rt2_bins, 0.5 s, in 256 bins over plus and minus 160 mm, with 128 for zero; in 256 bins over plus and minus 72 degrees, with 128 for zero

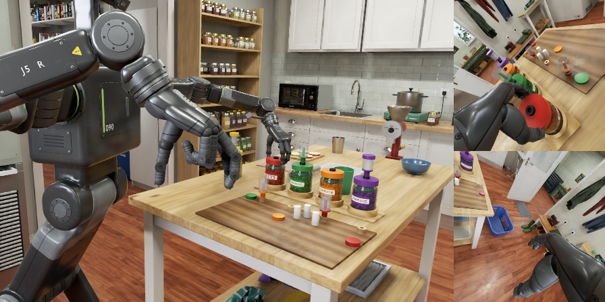R 415 -363 317, 0 0 -100, 97 26 0, 91, tips 15 -6 124, 24 100 125, 6 100 125, -10 41 66, -21 39 60. L 429 599 131, 0 0 -100, -75 67 0, 72, tips 19 -4 124, 24 -91 125, 6 -90 125, -10 -43 56, -22 -42 51. Base. Camera 596 -880 480, -24 95 -21, 97 25 3

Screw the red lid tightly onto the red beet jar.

0 128 128 128 128 128 128 13 128 128 128 128 128 128 128 128 128 128 128 128 128 128 128 128 128 130 128 128 128 54 126 171 138 130 104 129 128 107 131 128 128 128 128 128 128 128 128 128
